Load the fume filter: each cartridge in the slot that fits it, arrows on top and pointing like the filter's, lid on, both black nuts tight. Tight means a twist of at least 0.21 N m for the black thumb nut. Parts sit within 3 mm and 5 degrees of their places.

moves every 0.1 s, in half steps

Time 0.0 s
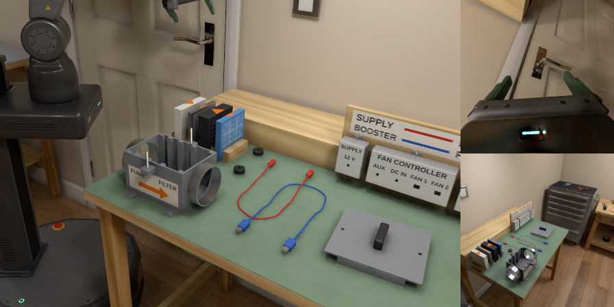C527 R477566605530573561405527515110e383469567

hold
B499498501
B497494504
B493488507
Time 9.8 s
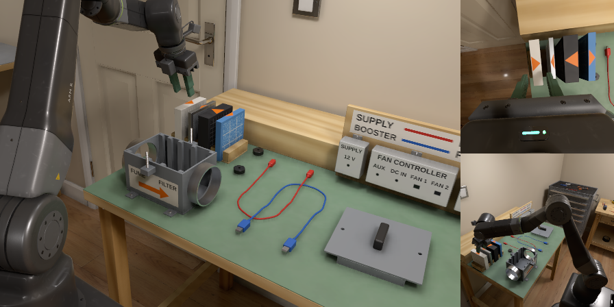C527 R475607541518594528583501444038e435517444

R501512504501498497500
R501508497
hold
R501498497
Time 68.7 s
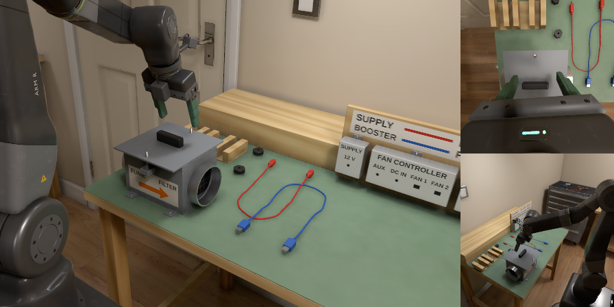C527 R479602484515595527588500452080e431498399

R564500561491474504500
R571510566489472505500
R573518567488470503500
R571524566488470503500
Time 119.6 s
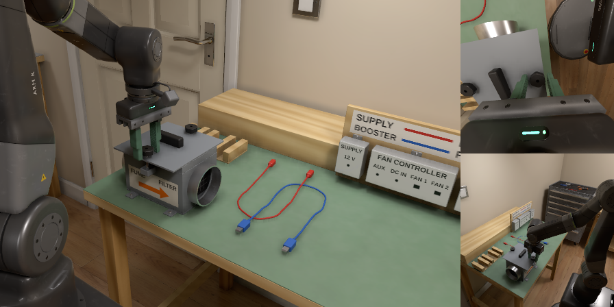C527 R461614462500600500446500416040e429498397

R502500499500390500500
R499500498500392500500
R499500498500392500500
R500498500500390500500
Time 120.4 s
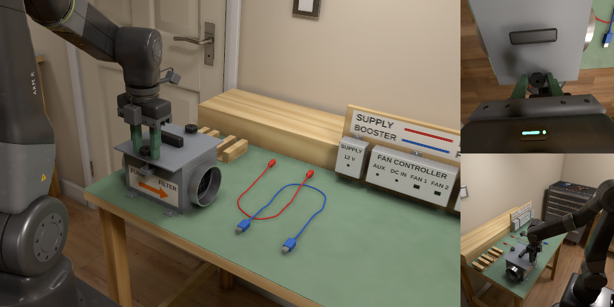C527 R461614462500600500589500455040e429498396

R502500499500390500500
R500500500500390500500
R500500500500392500500
R499500498500392500500
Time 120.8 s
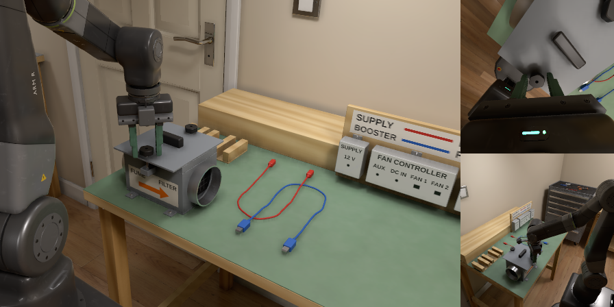C527 R461614462500600500594500535040e429498397

R499498498500390500500
R500498500502390499500
R502500499502392499500
R501500497499392498500
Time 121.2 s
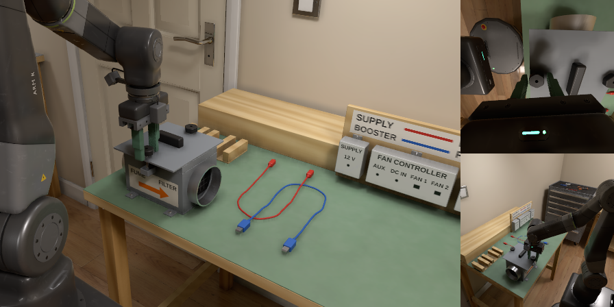C527 R461614462500600500537500593040e429498396

R500500500499392498500
R500500500500390500500
R499500498500394500500
R499498498500410500500
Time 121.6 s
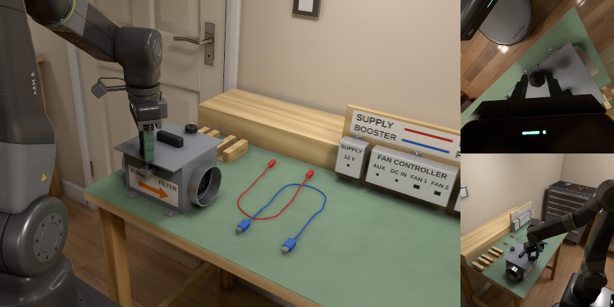C527 R461614461500600500457500590040e429498397

R500498500500430500460
R500500500500462500500
R500500500500488500500
hold
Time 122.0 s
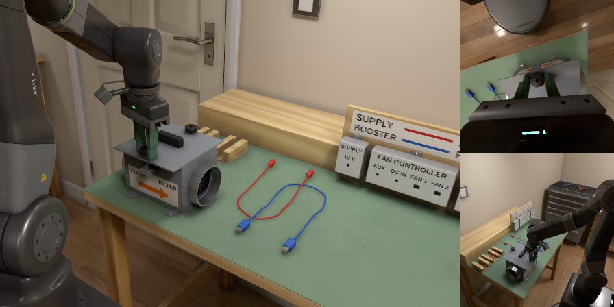C527 R461614461500600500429500571030e429498397

hold
hold
R500500500501504502500
R500500500501528502500
R500500500500556500500
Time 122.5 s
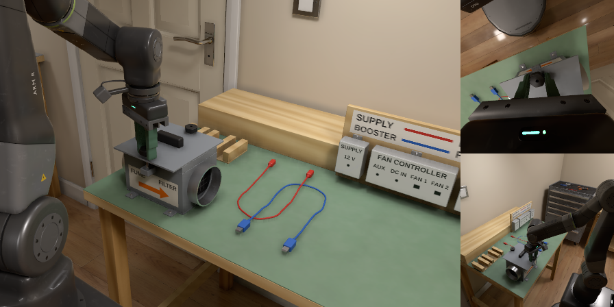C527 R461614461500600500441500581029e429498397

R500500500502582499500
R500500500502600499500
R500500500500608500500
R500500500501610502500
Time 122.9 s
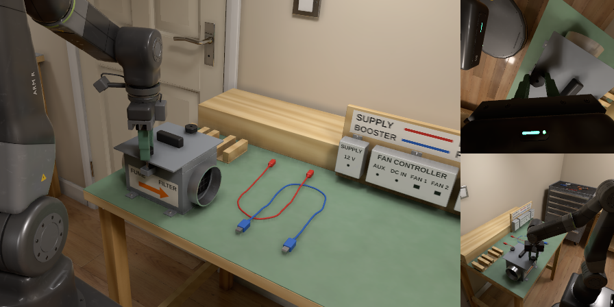C527 R462614461500600500513500599029e429498397

R500500500503610501500
R500498500500610500500
R500498500500610500500
R500498500500608500500
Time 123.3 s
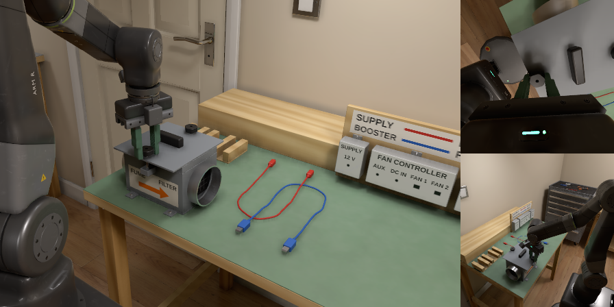C527 R461614461500600500582500557029e429498397

R501498502500608500500
R501498502500610500500
R501498502500610500500
R501498502502610499500
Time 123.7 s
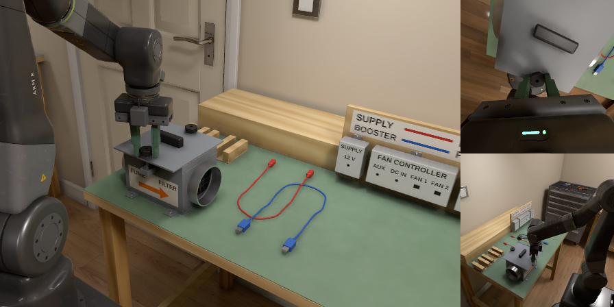C527 R461614461500600500597500477029e429498397

R501498502502608499500
R501498502500608500500
R501498502500610500500
R501498502500610500500
